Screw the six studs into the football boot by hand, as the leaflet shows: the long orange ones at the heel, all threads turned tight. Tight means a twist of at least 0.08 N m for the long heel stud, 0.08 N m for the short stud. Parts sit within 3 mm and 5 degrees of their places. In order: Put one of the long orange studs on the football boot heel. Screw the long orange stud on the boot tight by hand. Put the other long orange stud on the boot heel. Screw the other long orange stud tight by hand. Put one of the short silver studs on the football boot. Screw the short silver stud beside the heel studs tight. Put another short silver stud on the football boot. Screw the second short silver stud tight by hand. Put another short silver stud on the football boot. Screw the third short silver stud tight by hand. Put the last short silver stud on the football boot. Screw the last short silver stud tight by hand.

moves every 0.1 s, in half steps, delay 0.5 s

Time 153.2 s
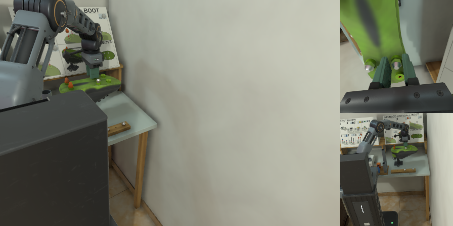C534 R433623483501600499436501577019e427539406

R500500500500546500500
R500500500500592500500
R500500500500614500500
R500500500500616500500
R501500498501616498500
R501500498501616498500
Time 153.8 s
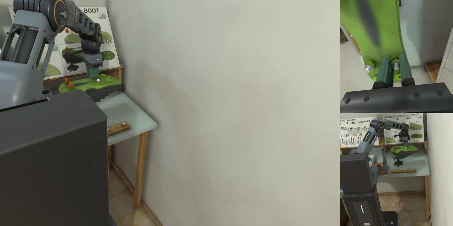C534 R433623483501600499438501579016e427539406

R501500498500616500500
R501500498500616500500
R501500498500616500500
R501500498500616500500
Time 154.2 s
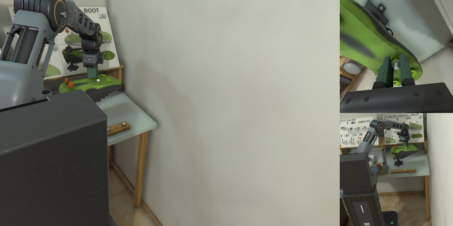C534 R433623483500600499515501599016e427539406

R501500498500616500500
R499500498500616500500
R499500498500616500500
R499500498501616498500
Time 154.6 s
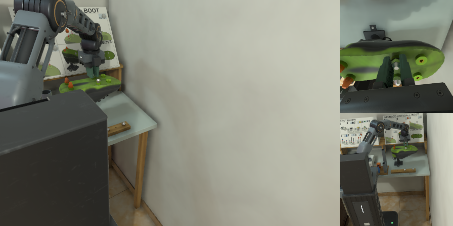C534 R433623483501600499583500556016e427539406

R499502498501616498500
R499502498500616500500
R499502498500616500500
R499502498500616500500
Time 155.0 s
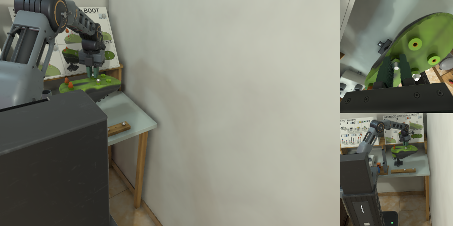C534 R433623483500600499597499476016e427539406

R499502498502616501500
R498502499502616501500
R498500499500616500500
R498500499500616500500
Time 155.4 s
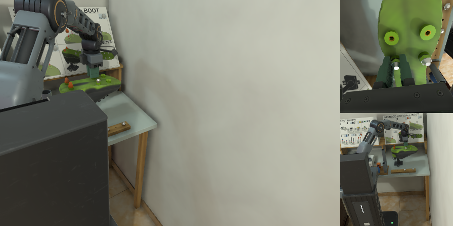C534 R434623483501600499547498412016e427539406

R498500499501616498500
R498500499501612498510
R498500499500594500508
R498500499502572501500
